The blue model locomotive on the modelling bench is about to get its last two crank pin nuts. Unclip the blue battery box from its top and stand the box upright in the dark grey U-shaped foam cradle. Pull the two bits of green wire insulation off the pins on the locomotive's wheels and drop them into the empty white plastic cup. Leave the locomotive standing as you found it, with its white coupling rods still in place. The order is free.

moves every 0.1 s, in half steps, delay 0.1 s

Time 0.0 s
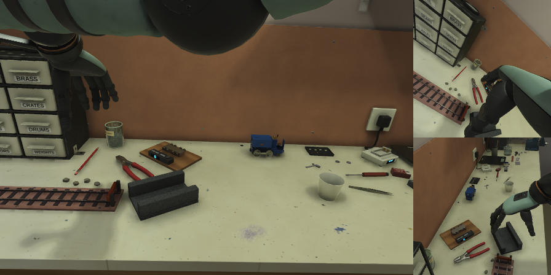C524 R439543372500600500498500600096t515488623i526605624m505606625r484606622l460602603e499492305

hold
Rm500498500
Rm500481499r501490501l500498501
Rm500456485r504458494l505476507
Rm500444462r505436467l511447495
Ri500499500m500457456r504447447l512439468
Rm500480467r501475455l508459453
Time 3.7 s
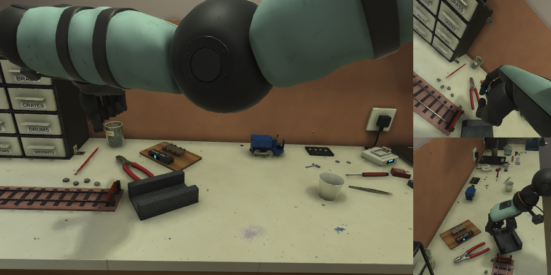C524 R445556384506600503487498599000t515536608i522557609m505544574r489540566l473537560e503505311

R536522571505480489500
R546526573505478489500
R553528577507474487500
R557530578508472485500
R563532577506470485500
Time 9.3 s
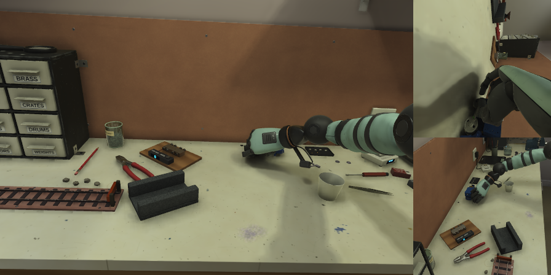C524 R542596440492564576401501489000t515536608i522557609m505544574r489540566l473537560e582530336

hold
Rt500502500i500499500
Rt500505500i499495500
hold
Rt500504500i499495500
Rt500500499i500499500
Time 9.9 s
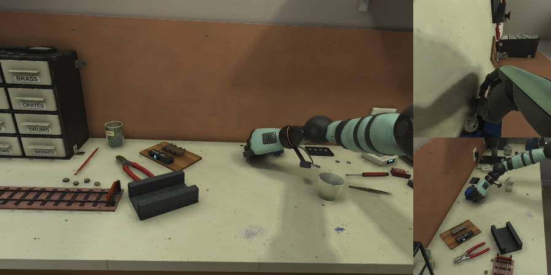C524 R542596440493564576401501490000t515541608i521552610m505544574r489540566l473537560e582530336

Rt501504498i500496498m500500499r500500499l500500499
Rt501508496i499492495m500500497r500500497l500500497
Rt502510495i499490494
Rm500500497r500500497
Rt502510495i499490493m500500497r500500497l500500498
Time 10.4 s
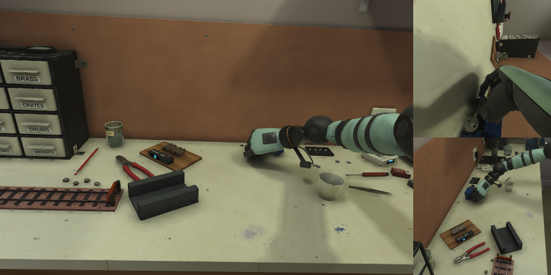C524 R542596440493564576401501490000t515541608i521552610m505544571r489540563l473537557e582530336

R500500500494500501500m500500497l500500498
R500500500485500501500m500500497r500500497l500500498
R500500500482500500500m500500497r500500497l500500498
R500500500482500500500
R500500498484500500500m500500497r500501497l500501498
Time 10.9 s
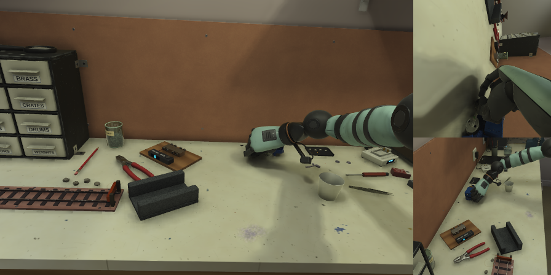C524 R542597439492573568401499490000t515541608i521552610m505544567r489540559l473537554e583527341

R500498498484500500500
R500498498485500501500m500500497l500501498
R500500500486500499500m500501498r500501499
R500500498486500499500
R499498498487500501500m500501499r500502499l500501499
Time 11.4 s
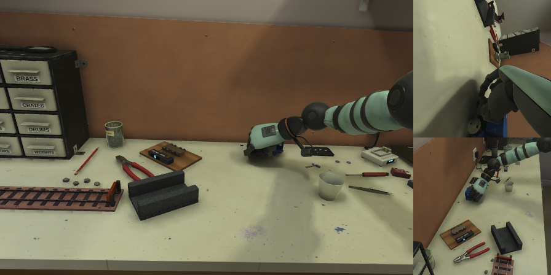C524 R542597439493582557401498490000t515541608i521552610m505545563r488542556l473539552e583520347

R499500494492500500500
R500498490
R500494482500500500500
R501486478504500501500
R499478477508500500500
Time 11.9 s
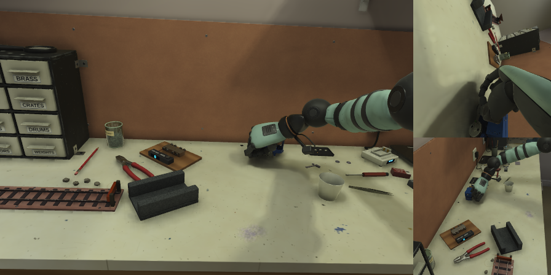C524 R542595436493583555401498490000t515542608i521550609m505545563r488543556l472539551e583522346

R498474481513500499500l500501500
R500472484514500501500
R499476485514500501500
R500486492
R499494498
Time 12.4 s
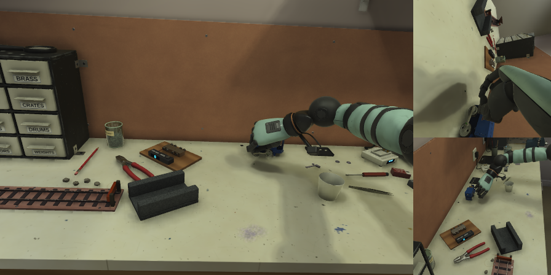C524 R542589431493577564401499490000t514543607i521550609m505545563r488543556l472540551e583533332

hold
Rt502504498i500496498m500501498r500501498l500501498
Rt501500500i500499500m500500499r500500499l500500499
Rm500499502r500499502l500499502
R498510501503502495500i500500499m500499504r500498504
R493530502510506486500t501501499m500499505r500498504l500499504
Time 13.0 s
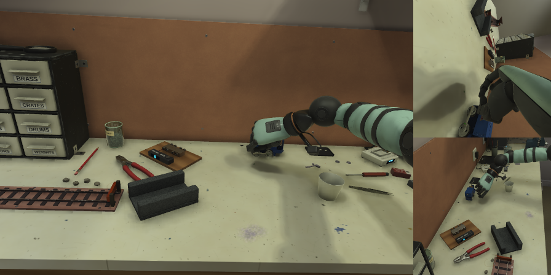C524 R542588431493577564400499490000t515541608i521551609m505545563r488543556l472540551e582534331

R488542499513510482500r500499503
R490540500513510482500l500499502
R494528501512508486500m500500501
R498514500m500500501r500500501
hold
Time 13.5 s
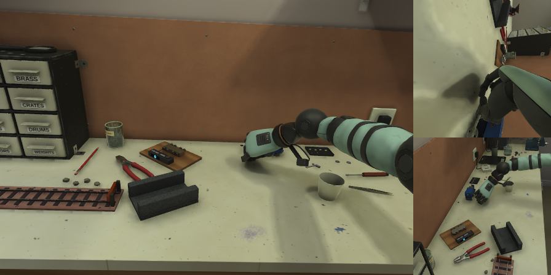C524 R541597432508570571401513498000t515541608i521551609m505544567r488541560l473539554e577539323

hold
R500500500
R500502500
R500506500499502498500
R500508500
R498506500
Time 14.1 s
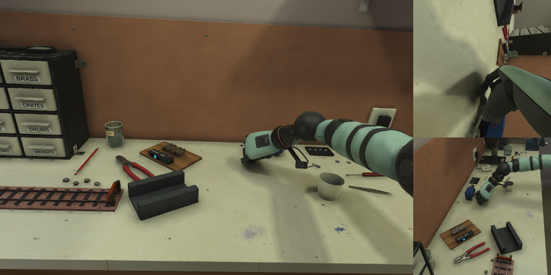C524 R541598432509570571401515499000t515541608i521551609m505544568r488541560l473539555e577539323

R500504498
R499504494
R501502488i500498500
R500502484
R500502484
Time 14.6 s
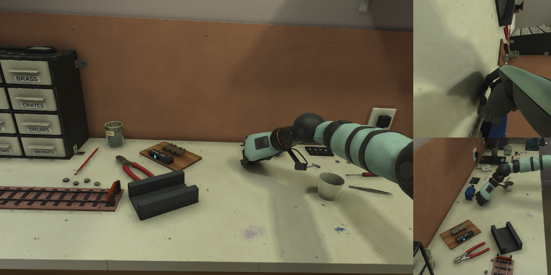C524 R541598430509570571401514499000t515541608i521551609m505544568r488541560l473539555e577540321

R500502482i500499499
R500502482
R500502482
R500502484
R502502484
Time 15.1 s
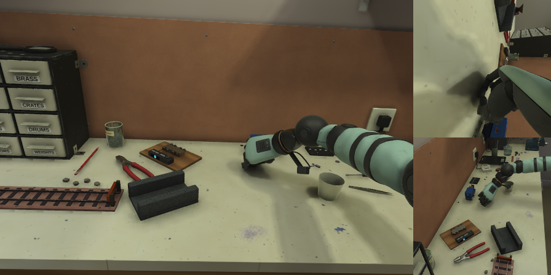C524 R541598426509570571401514499000t515541608i521551609m505544568r488541560l473539555e577542316

R501502486
R501502486
R501502488
R500502490
R499498494496502501500
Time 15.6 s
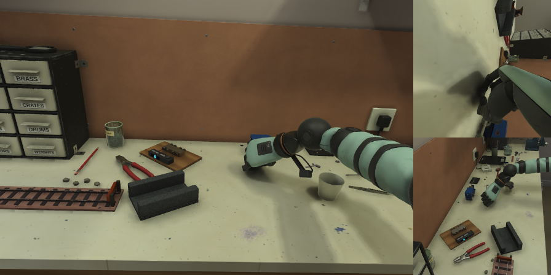C524 R541598422509570571401514499000t515541608i521551609m505544568r488541560l473539555e577543313

R499488496489506503500
R500480500480510505500
R500484502475512508500
R499490504471514509500
R500494500469516511500
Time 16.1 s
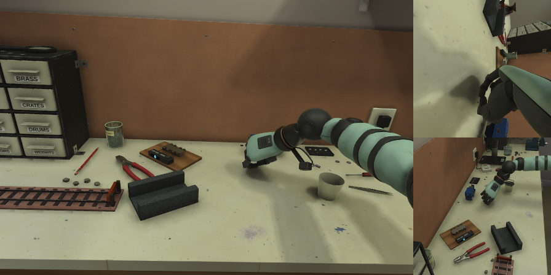C524 R541596421510581558401509505000t515541608i521551609m505544568r488541560l473539555e577541319

R500494502470516511500
R500498500471514509500
R500498502471514509500
R501498504470516511500
R501498502469516511500
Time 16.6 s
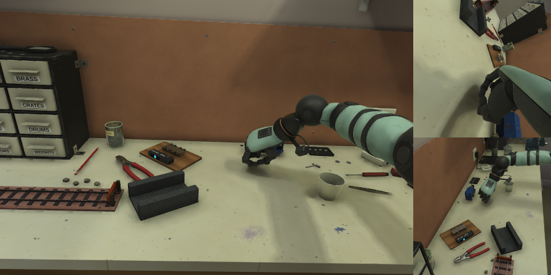C524 R541595420509594534401504516000t515541608i521551609m505544568r488541560l473539555e578536329

R501498502469514509500
R500498502471514509500
R500500502470516511500
R502498500475512508500
R501498502489506503500
